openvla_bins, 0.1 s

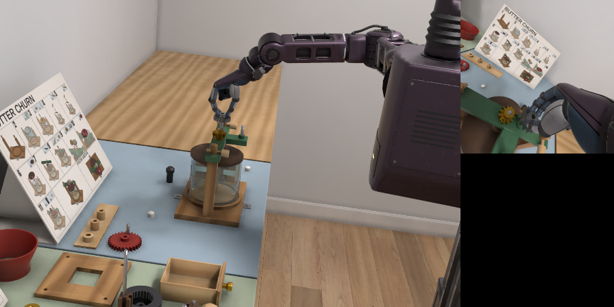R -18 -105 1487, -13 93 35, -96 -21 20, 12, tips 13 26 105, 20 51 105, 6 51 105, -8 36 47, -18 35 43. Base. Camera 710, 10 -92 -38

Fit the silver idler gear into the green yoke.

129 128 128 127 132 127 2 128 128 128 128 128 128 128 128 128 128 128 128 128 128 128 128 128 128
